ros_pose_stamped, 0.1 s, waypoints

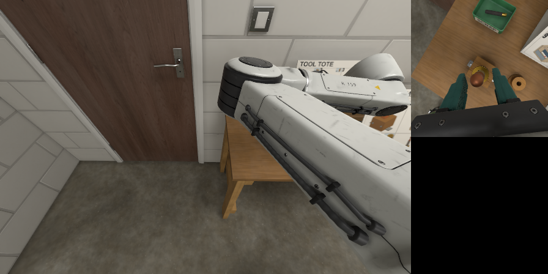R 744 -322 174, 39 11 -91, 29 -96 0, 47. Base. Head -25 50. Camera 512 163 558, 58 -27 -77, -42 -91 0
pose: {position: {x: 0.7438, y: -0.3216, z: 0.1737}, orientation: {x: -0.968, y: -0.142, z: -0.206, w: 0.029}}
gripper: {position: 0.0467}
base: {forward: 0.0000, left: 0.0000, turn_left: 0.000}
head: {pan: -0.429, tilt: 0.874}

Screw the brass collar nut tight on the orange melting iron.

pose: {position: {x: 0.7460, y: -0.3258, z: 0.1650}, orientation: {x: -0.900, y: -0.380, z: -0.198, w: 0.083}}
base: {forward: 0.0000, left: 0.0000, turn_left: -0.001}
head: {pan: -0.431, tilt: 0.874}
